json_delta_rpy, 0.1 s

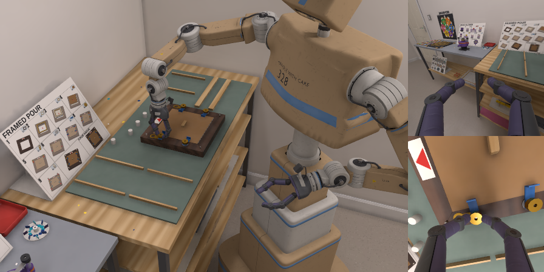R 419 -408 862, -1 -1 -100, -40 92 0, 18, tips 0 -18 145, 0 17 146. L 331 180 969, 90 -33 -27, -35 -94 0, 42, tips 0 30 146, 0 -29 147. Base. Camera 968 905 1937, -40 -69 -61, -87 50 1

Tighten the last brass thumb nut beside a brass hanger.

{"right": {"rotation": {"roll": -0.2, "pitch": -0.1, "yaw": -12.6}, "grip": 0.03}}
